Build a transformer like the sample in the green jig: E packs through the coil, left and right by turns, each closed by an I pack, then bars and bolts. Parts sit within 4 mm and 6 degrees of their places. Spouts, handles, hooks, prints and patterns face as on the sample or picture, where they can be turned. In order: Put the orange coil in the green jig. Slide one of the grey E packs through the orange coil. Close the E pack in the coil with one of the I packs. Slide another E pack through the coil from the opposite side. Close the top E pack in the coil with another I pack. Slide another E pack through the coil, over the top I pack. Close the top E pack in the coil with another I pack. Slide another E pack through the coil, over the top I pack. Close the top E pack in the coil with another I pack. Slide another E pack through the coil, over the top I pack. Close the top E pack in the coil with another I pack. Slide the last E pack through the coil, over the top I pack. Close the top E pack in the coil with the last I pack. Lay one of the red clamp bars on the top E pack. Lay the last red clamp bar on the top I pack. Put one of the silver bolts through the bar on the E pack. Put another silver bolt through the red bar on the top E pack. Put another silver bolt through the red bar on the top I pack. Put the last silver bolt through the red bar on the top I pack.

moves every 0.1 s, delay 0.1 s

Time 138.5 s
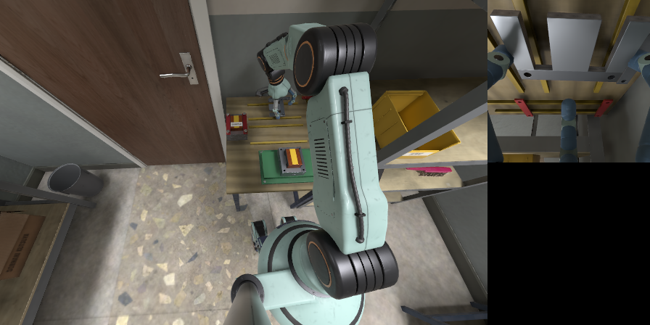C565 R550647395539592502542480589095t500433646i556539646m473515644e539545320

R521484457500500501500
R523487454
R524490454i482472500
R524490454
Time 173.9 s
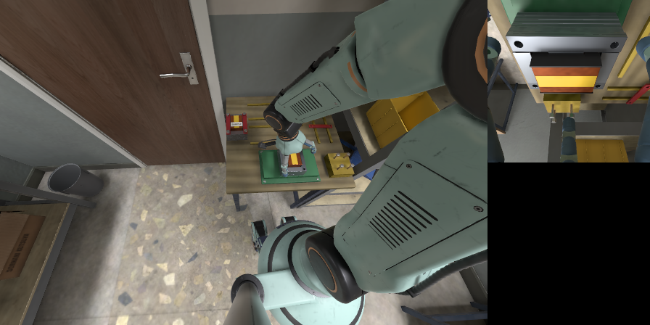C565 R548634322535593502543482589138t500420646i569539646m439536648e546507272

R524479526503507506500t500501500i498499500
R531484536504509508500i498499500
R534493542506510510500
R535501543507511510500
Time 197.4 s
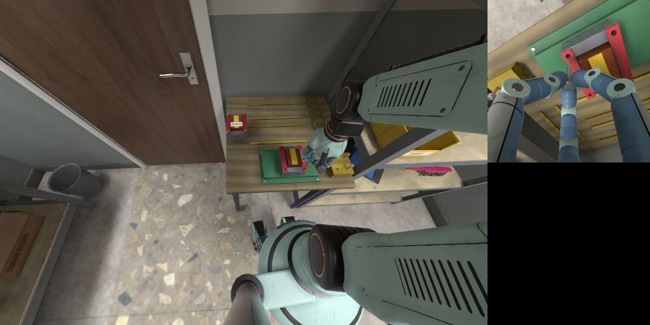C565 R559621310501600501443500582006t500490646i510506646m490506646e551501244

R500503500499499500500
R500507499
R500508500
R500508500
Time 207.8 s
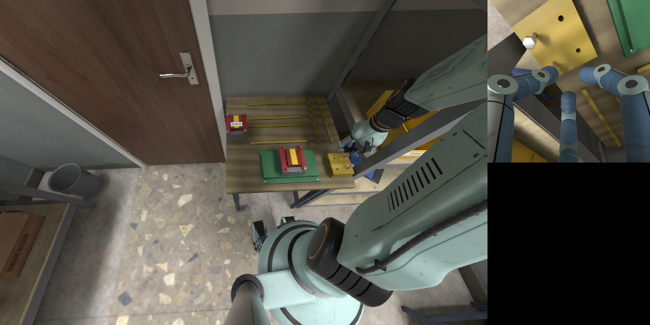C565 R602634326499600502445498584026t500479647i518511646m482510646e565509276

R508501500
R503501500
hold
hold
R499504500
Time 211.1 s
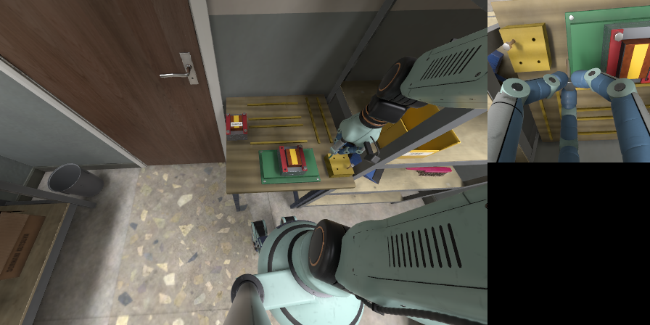C565 R577614315501600500413500549006t500490646i510506646m489506646e549502249

R457501486499482501500
R456507490500482501500
R456511494500482501500
R458513498499483501500
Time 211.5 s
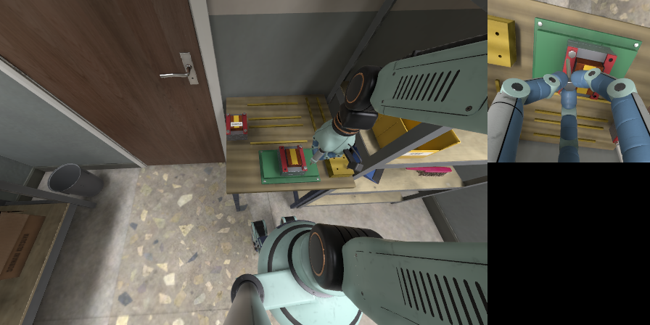C565 R558615309501600500403501524006t500490646i510506646m489506646e550501238

R462514501499484501500
R471511502500489501500
R482507503500493501500
R492504502
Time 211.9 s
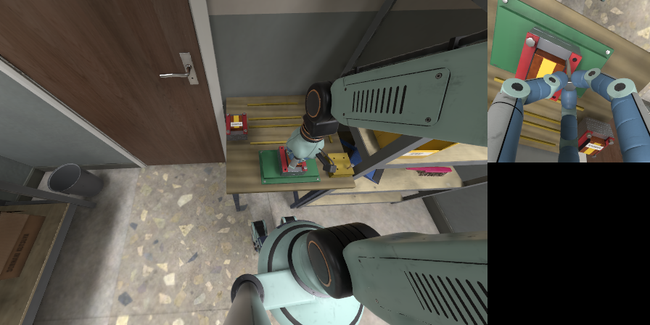C565 R543620309501600500400501502006t500490646i510506646m490506646e554501242

R497501501
hold
R500500500
R500501500
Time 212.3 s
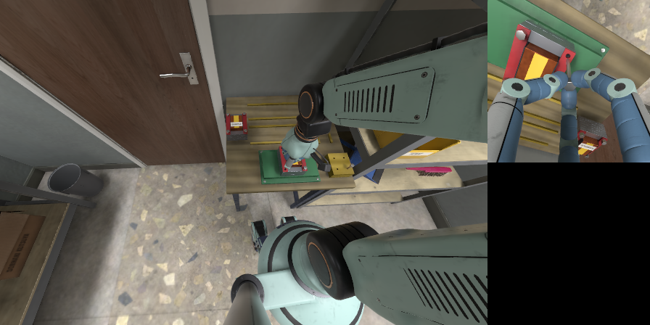C565 R540620309501600500400501499006t500490646i510506646m490506646e554501244

R501504500500500501500
R501506500
R500507500501500501500
R500508500
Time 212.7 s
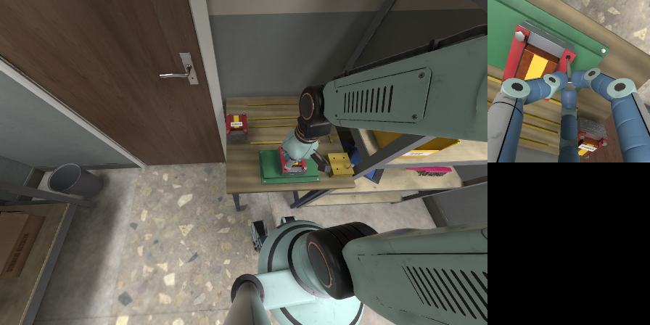C565 R541622309500600500400500499006t500490646i510506646m490506646e554501245

R500511500
R500514500
R500516500
R500518500
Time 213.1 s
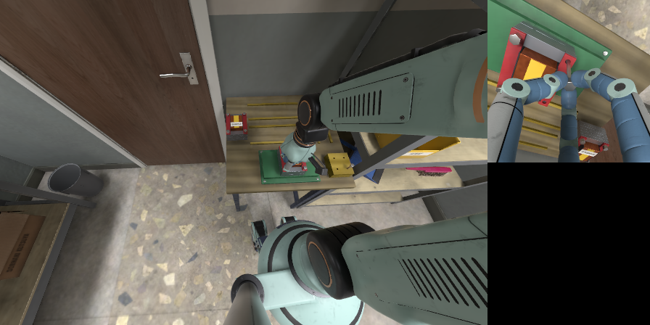C565 R541627309499600500400499499006t500490646i510506646m489506646e553502249

R500518500
R500517500
R500513500
R500509500
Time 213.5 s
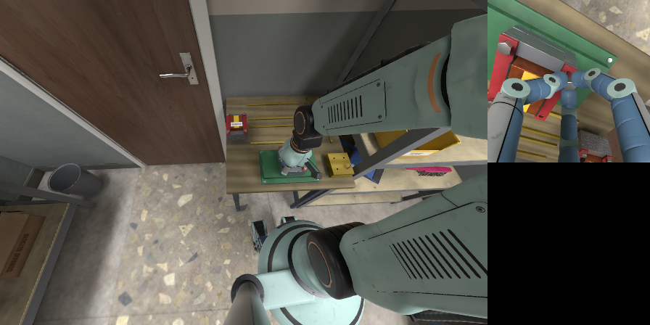C565 R541635309499600500400499499006t500490646i510506646m490506646e551503257

R500505500
hold
hold
Rt500510495i487493492m513492492
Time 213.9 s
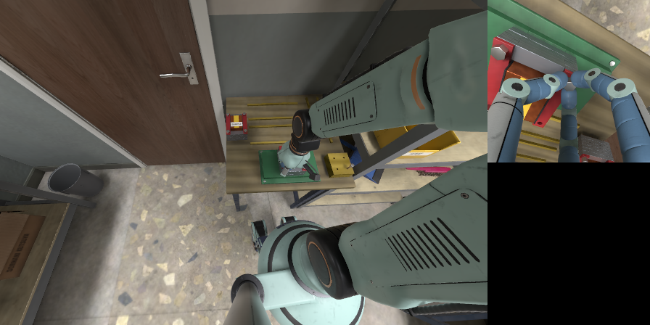C565 R541637309499600500400499499006t500490646i510506646m489506646e551503260

Rt500499500i499500500m501500500
Rt500498500i502501500m498501500
R500500500t500497500i504502500m497502500
R500495500t500494500i505503500m495503500
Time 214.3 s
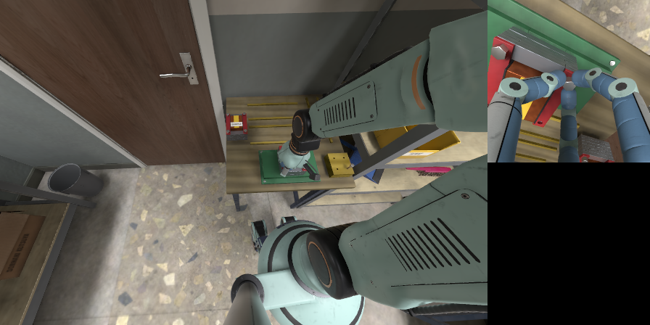C565 R541637309499600501400499499011t500488646i511506646m488507646e551503259

R500488500t500497500i502501500m498501500
R502483500500503500500t500494500i505503500m496502500
R506480500499506500500
R513478500500511500500t500496500
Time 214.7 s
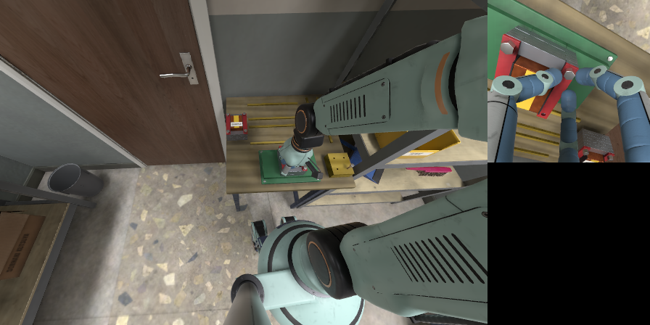C565 R541631309499600500400499502021t500482646i516509646m484509646e552502255

R520478500500515500500i501501501m499501501
R527482501500517500500
R532489502500517499500
R536497502499518499500
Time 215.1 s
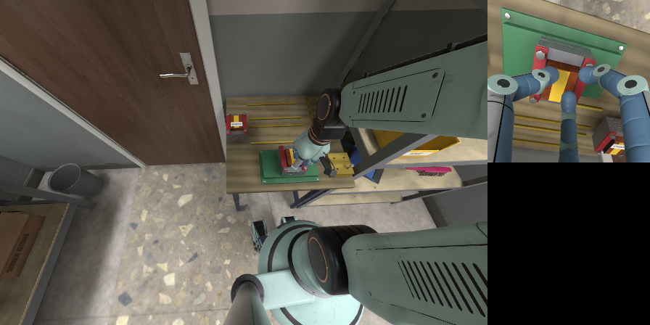C565 R551623309499600501403499524026t500479646i518511647m482510647e552501245

R540504502499518499500
R544510503500518499500
R546513503500518499500
R548515503500518499500
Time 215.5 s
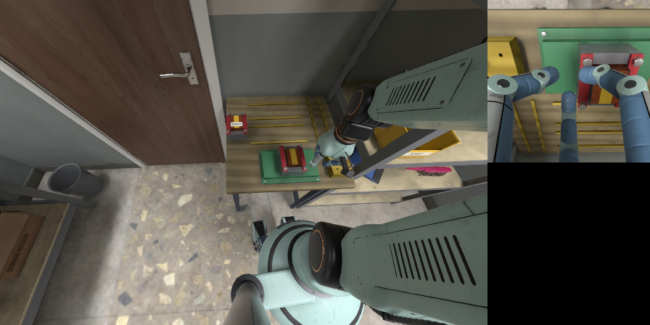C565 R569625310499600500413499549026t500479646i518511647m482511647e550502249

R549515504500518499500
R549515504500518499500
R549513505500517499500
R546511505499516498500
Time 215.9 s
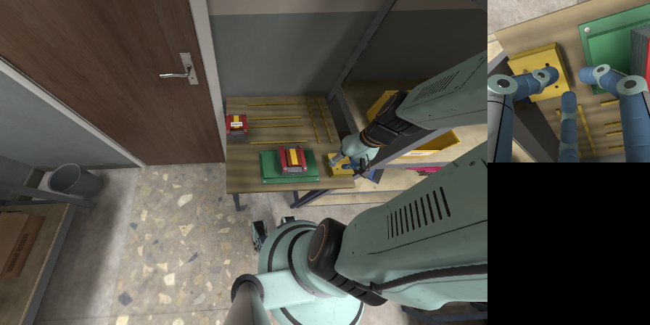C565 R590631311499600500429499571026t500479646i518511647m482511647e555503262

R541508505499515498500
R529505503500511499500
R518503502500507499500
R508501501
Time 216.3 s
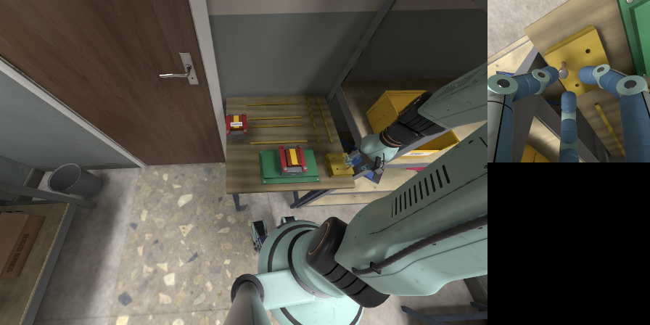C565 R605634313499600500444500583026t500479646i518511647m482511647e564507271

hold
hold
hold
R500504501
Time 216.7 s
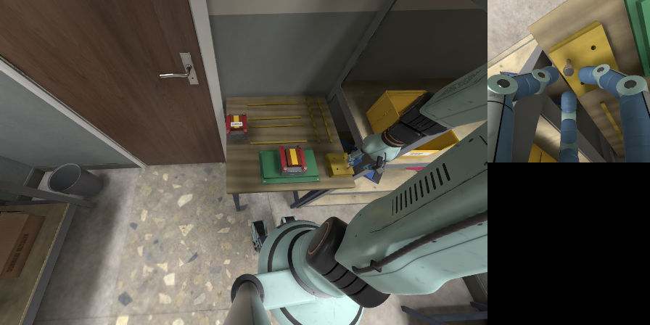C565 R606634313500600500445500584026t500479646i518511647m482511647e565507272

R500508501501501500500
R500512501
R500515501
R499513500
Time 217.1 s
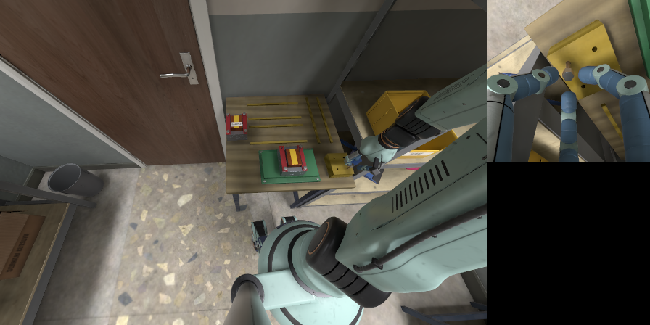C565 R606638314500600501446500584026t500479646i518511647m482511647e566508274

R499510500t500504500i495497500m505497500
R500505500
Rt500504501i495497500m505497500
Rt500504500i495497499m505497499
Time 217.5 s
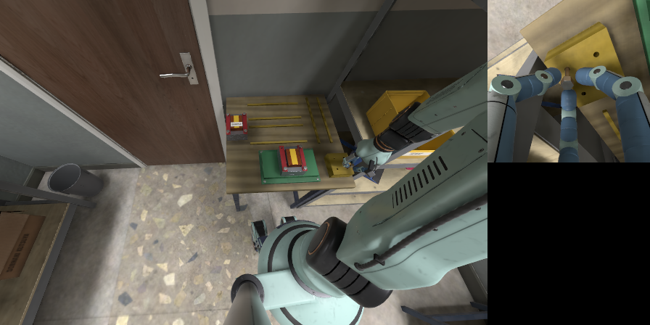C565 R606641314500600501446500584018t500483646i514508647m486508647e569509276

R500500500t500505500i495497500m505497500
R500500500499500500500t500506500i495497500m505497500
Rt500501499i499499499m501499499
Rt500508495i490494493m511494493
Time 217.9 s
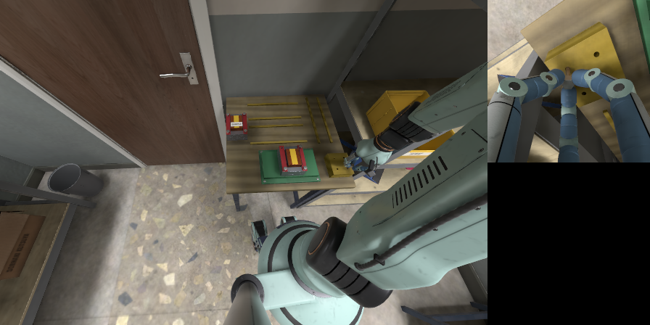C565 R606641314500600500446500584010t500487648i511506648m489506648e569509276

R500500500t500516490i480488485m520488485
R500494500t500521488i475486481m525485481
R500487500501500500500
R500481500t500519489m524486482
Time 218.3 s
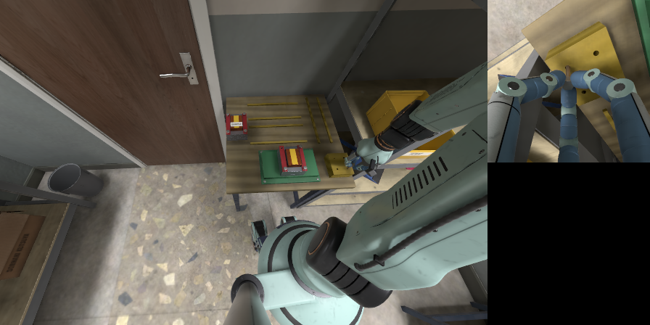C565 R606640314500600500446500584006t500488646i509505646m491505646e568509276

R499478500
R495481501500502500500
R490485503500505500500
R480483507500510500500
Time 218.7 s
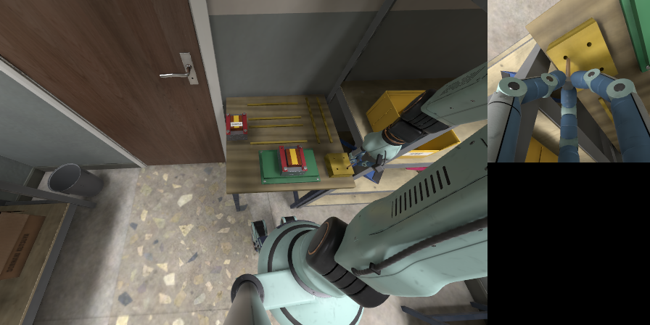C565 R605631314501600501448500585006t500488646i509506646m491506646e563506270

R470479510500514500500
R464477511500516500500
R461477513500518501500
R460479515500518501500
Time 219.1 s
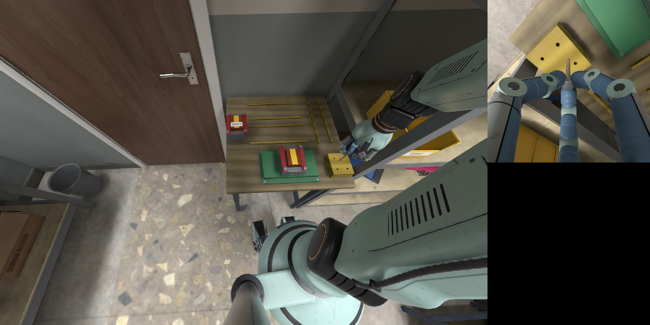C565 R592622319502600501467500595006t500488646i509506646m491506646e556504263

R461482516500518501500
R460486517500519501500
R459490517500519501500
R458496518500518501500
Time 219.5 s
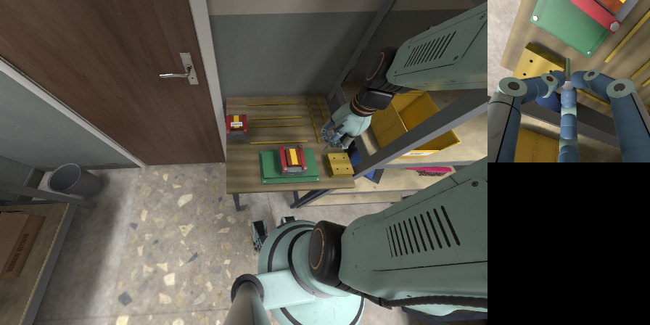C565 R574615326502600500495500600006t500488646i509506646m491506646e552503257

R458501518500518501500
R457505516500518501500
R456509511500518501500
R457512505501518501500
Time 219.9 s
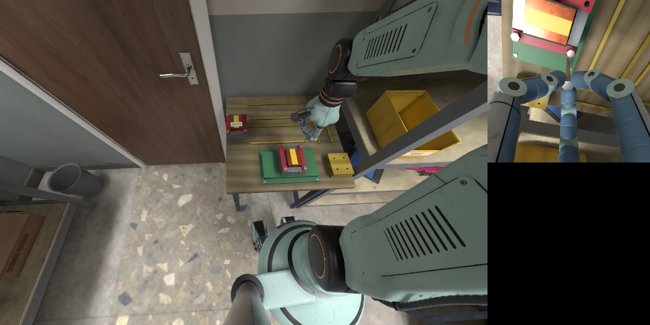C565 R556616332502600500522500598006t500488646i509506646m491506646e552503260

R460513500501516501500
R470511497500511501500
R481507497500507501500
R492503498
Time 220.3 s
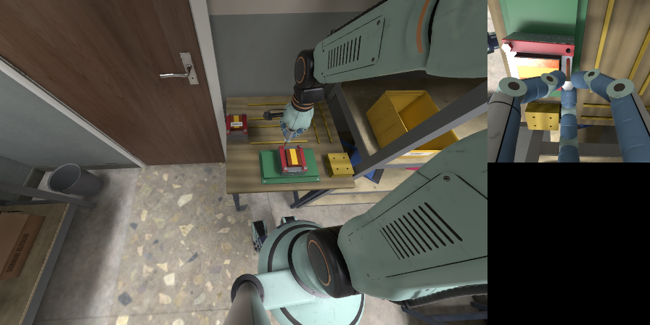C565 R542620333502600500540499592006t500488646i509506646m491506646e551504264

R497501499500501501500
hold
hold
R501503501
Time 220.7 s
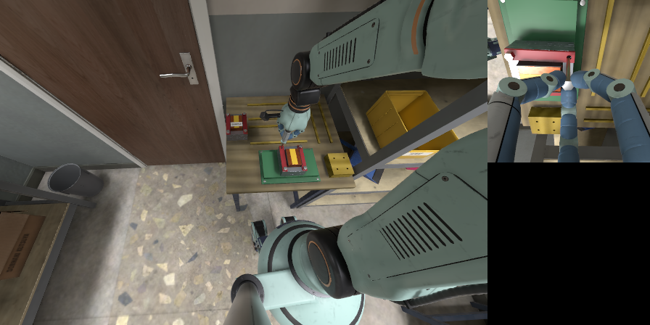C565 R539621332501600500543500590006t500488646i509506646m491506646e550504264

R502506502
R502508501
R501509500
R500511500
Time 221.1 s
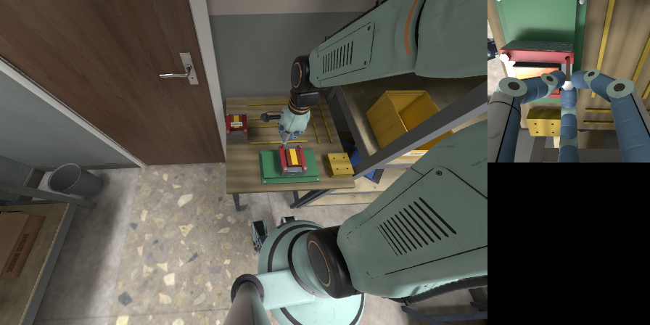C565 R540623333501600500543500590006t500488646i509506646m491506646e550505266

R499514500
R500516500
R500518500
R500518500
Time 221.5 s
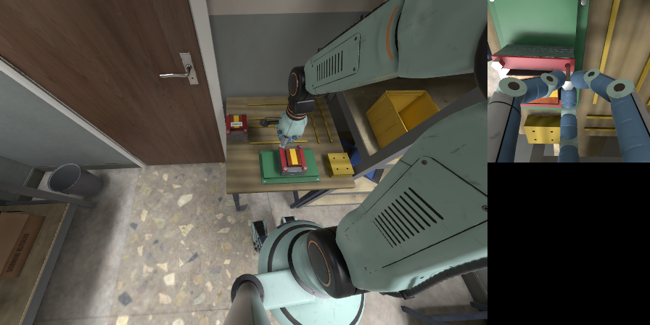C565 R540630333501600500543500590006t500488646i509506646m491506646e549506270

R500517500
R500513500
R500509500
R500505500
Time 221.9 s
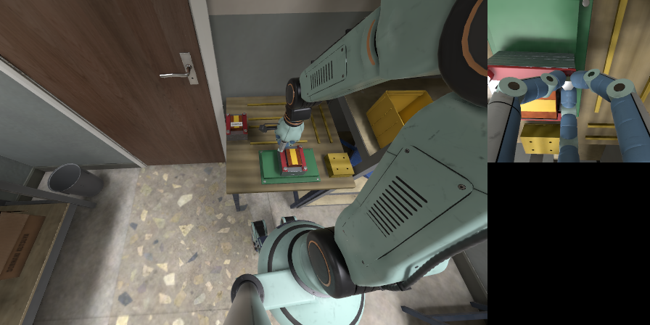C565 R540636333501600500543500590006t500488646i509506646m491506646e549508276

hold
hold
Rt500510495i487492492m513493492
Rt500499500i499500500m501500500
Rt500498500i502501500m498501500
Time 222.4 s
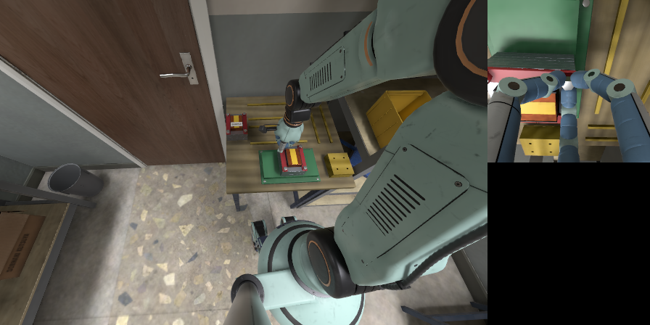C565 R540637333501600500543500590007t500488646i509506646m491506646e548508277

R500500500t500496500i504502500m497502500
R500496500t500496500i504502500m497502500
R500489500t500500499i500500499m500500499
R500479500t500489500i511506500m489506500
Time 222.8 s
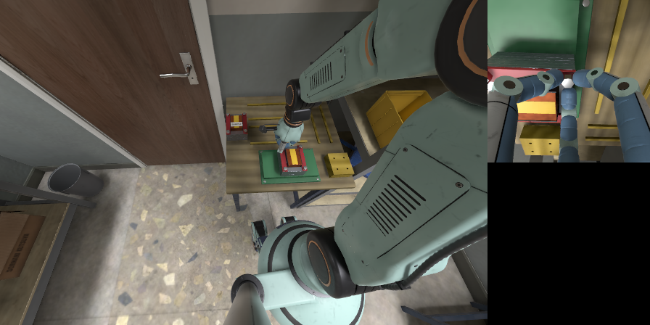C565 R540636333501600500543500590014t500484646i512507646m488508646e548508276

R502470501t500477501i521512501m479512500
R507465506t500469502i531517501m470517501
R513463510t500474501i525514501m475514501
R516464513t500485500m485509500
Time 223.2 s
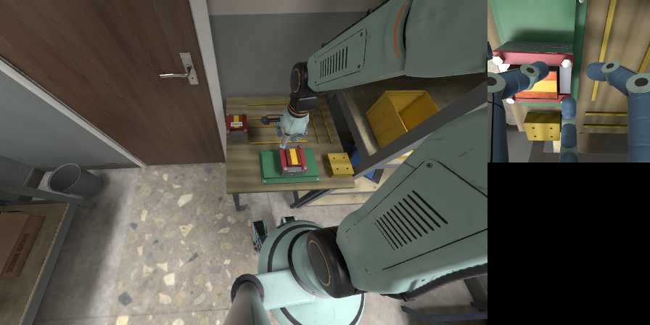C565 R541625334501600500543499591056t500462647i531518647m470518647e550505268

R516468513
R512478509
R507487505
R503495503m499500500
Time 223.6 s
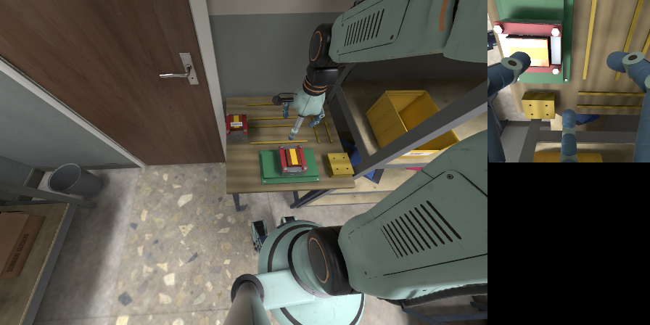C565 R548611338500600500543500590089t500448647i545526647m455527647e551504264

R501499501
hold
hold
hold
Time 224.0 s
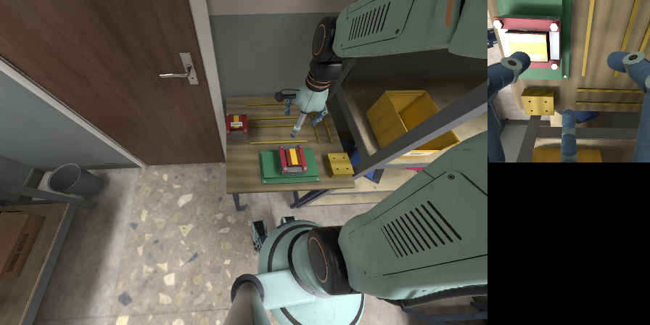C565 R548610339501600500543500590089t500448647i546526647m454526647e551504263

hold
hold
hold
hold
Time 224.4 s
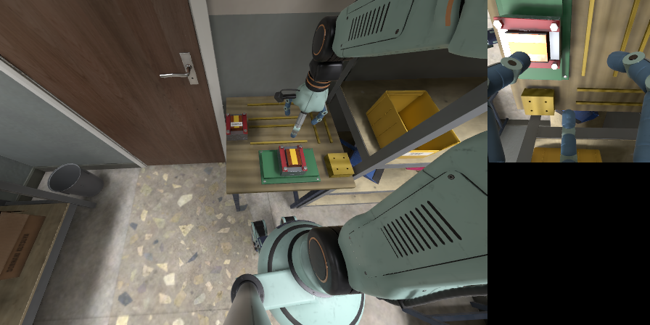C565 R548610339501600500543500590089t500448647i546526647m454526647e551504263

hold
hold
hold
hold
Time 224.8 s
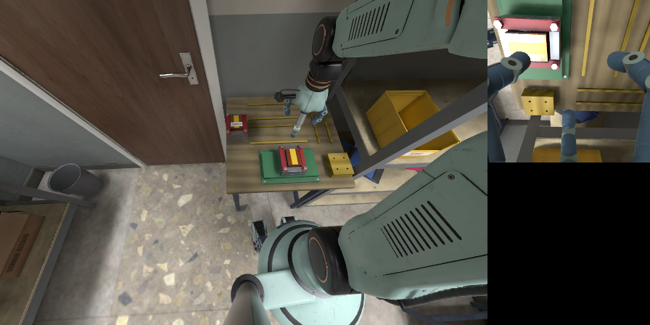C565 R548610339501600500543500590089t500448647i546526647m454526647e551504263

done
